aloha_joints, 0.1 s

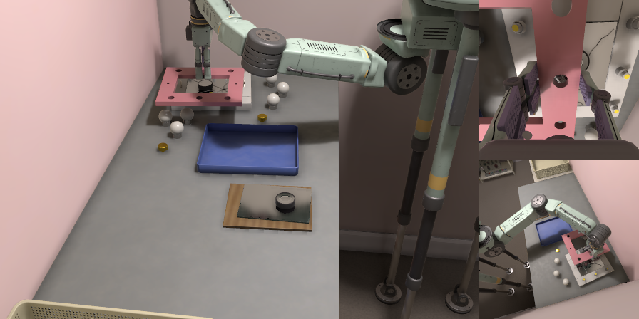R joints -25 102 84 83 -101 -97 -65, 770 -178 101, 0 -1 -100, 10 -100 1, 50. Torso joints 580. Base. Camera 433 1373 860, 12 -81 -57, -99 -14 -2
[-0.431, 1.778, 1.470, 1.454, -1.765, -1.684, -1.142, 0.41, 0.580, 0.000, 0.000, 0.000]

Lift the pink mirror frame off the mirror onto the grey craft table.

[-0.544, 1.780, 1.453, 1.503, -1.770, -1.699, -1.071, 0.34, 0.581, 0.000, 0.000, 0.000]
